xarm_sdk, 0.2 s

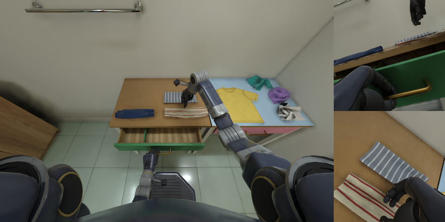R 570 -115 872, -38 9 -92, 92 4 -38, 24, tips 15 27 124, 24 67 126, 6 67 125, -10 41 66, -21 39 59. L 301 61 691, 57 -30 -76, -82 -22 -53, 0, tips 15 -41 123, 24 -52 126, 8 -49 124, -10 -43 56, -22 -41 51. Base. Head 0 54. Camera 106 0 1448, 58 0 -82, 0 -100 0
right.set_servo_cartesian([569.6, -114.8, 872.3, -157.7, -5.9, 90.3])
right.set_gripper_position(216)
right.move_thumb(14.7, 27.3, 124.3)
right.move_index(24.0, 66.6, 125.5)
right.move_middle(6.0, 66.6, 125.3)
right.move_ring(-10.2, 40.6, 65.9)
right.move_little(-21.3, 38.6, 59.3)
left.set_servo_cartesian([301.0, 61.2, 690.9, -145.2, -21.9, -89.6])
left.set_gripper_position(0)
left.move_thumb(15.2, -40.7, 123.3)
left.move_index(23.8, -52.2, 125.6)
left.move_middle(8.0, -49.3, 123.7)
left.move_ring(-10.0, -42.6, 55.8)
left.move_little(-21.9, -41.4, 50.9)
base.move(0.0, 0.0, 0.0)
head.move(0.1, 54.5)

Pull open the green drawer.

right.set_servo_cartesian([569.4, -115.1, 872.4, -157.7, -5.9, 90.3])
right.set_gripper_position(218)
right.move_thumb(14.6, 26.5, 124.8)
right.move_index(24.1, 66.7, 125.5)
right.move_middle(6.0, 66.7, 125.3)
right.move_ring(-10.4, 41.0, 65.0)
right.move_little(-20.9, 38.6, 59.4)
left.set_servo_cartesian([277.7, 61.0, 693.6, -145.0, -21.8, -89.8])
left.move_thumb(17.9, -64.7, 112.2)
left.move_index(19.6, -36.4, 118.5)
left.move_middle(5.3, -39.9, 118.2)
left.move_ring(-10.5, -42.1, 56.4)
left.move_little(-21.5, -41.5, 50.8)
head.move(0.0, 54.5)
